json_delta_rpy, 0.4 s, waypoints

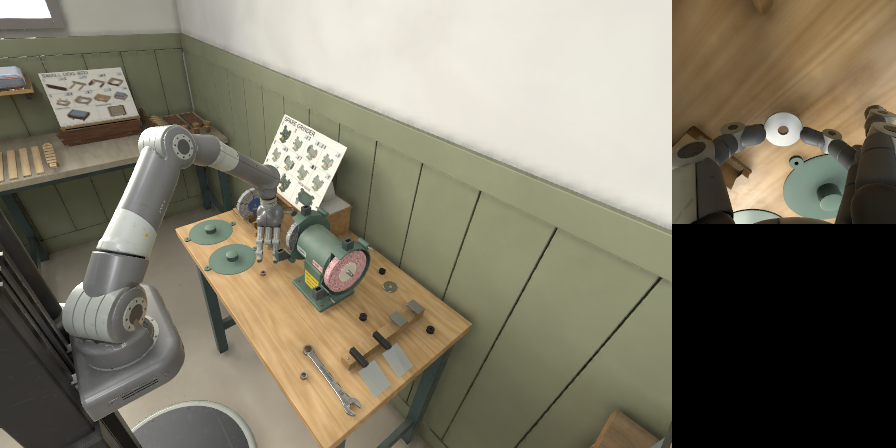R 611 301 28, 4 -7 -100, -69 -73 2, 41, tips 0 -35 158, 30 110 169, 0 30 160, -30 109 169. Base. Camera 125 -645 882, 52 62 -58, 79 -61 5

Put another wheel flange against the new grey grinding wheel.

{"arm": {"position": {"x": 2.7, "y": -23.8, "z": 50.0}, "rotation": {"roll": -15.1, "pitch": -2.8, "yaw": -3.3}, "grip": 0.17, "thumb": {"thumb_x": 0.0, "thumb_y": 8.0, "thumb_z": -3.0}, "index": {"index_x": 0.0, "index_y": -6.8, "index_z": 3.5}, "middle": {"middle_x": 0.0, "middle_y": -11.0, "middle_z": -4.1}, "ring": {"ring_x": 0.0, "ring_y": -9.9, "ring_z": 5.6}}}
